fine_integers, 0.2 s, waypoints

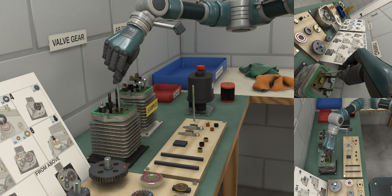R 586 -10 1051, 37 9 -92, -2 100 9, 0, tips 16 38 124, 16 54 126, 6 44 66, -10 42 58, -22 41 53. Base. Camera 176 746 1240, 38 -88 -28, -92 -39 -5
58594,-997,105131,10,27579,1220,0,1561,3780,12430,1619,5425,12584,642,4388,6551,-1005,4219,5798,-2183,4106,5261,0,0,0

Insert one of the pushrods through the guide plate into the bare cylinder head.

58541,-967,101580,4,27573,1227,0,1686,4504,12220,1748,4676,12375,638,4386,6538,-1026,4153,5826,-2130,4056,5300,-2,-1,0
